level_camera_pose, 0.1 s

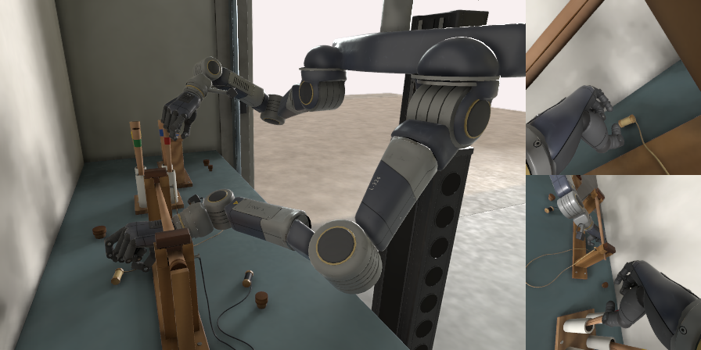R -240 225 947, -31 95 -7, -21 -14 -97, 22, tips 17 21 106, 17 73 108, 6 43 74, -10 40 66, -21 39 60. L -291 411 609, -55 81 -21, 76 58 28, 15, tips 17 -25 107, 17 -67 108, 7 -43 67, -10 -41 59, -22 -40 54. Base. Camera 449, 0 33 94, 100 0 0
R440556487469595493479486403022t500500500i500500500m500500500r500500500l500500500 L427603402445581479576558528015t500500500i500500500m500500500r500500500l500500500 B500500500

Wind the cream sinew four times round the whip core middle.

Rt500499499m500501499 L438601406447583480577556529015t501500500i500499500m500500506r500500505l500501504
